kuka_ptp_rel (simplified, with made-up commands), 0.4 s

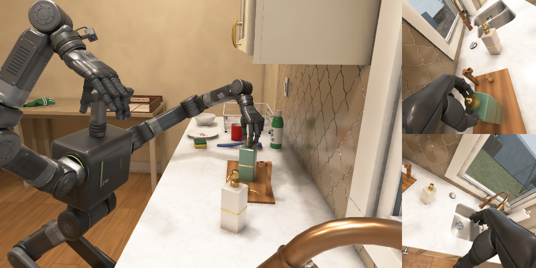R joints 168 50 -93 74 -75 115 -153, 373 -339 400, 0 0 -100, 100 0 0, 96, tips 15 -12 123, 21 106 124, 4 106 125, -13 107 122, -28 104 102. L joints 132 44 -98 66 122 -76 -25, 600 244 178, 1 -2 -100, -64 77 -2, 41, tips 15 -19 124, 24 -75 126, 6 -75 125, -10 -40 65, -22 -40 57. Torso joints 172. Base. Camera 812 -887 546, -33 90 -29, 94 35 0

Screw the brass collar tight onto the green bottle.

R: PTP_REL {A1 0.05, A2 -0.29, A3 0.00, A4 -0.45, A5 -0.07, A6 0.05, A7 -0.19}
L: PTP_REL {A1 11.32, A2 -1.56, A3 -12.73, A4 14.79, A5 -21.65, A6 3.89, A7 54.22}
L: GRIP(41.5)
L: SET_little({little_x 0.0, little_y 0.2, little_z 1.1})
SET_torso({t1 -1.2})
